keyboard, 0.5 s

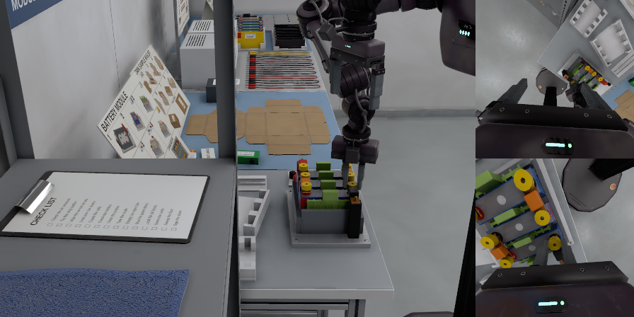R 282 688 1308, 0 100 0, 94 0 -35, 25. L 234 391 1135, 0 100 0, -51 0 86, 110. Base. Camera 829, -1 42 91, 100 2 0

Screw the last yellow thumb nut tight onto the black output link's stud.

R> z15
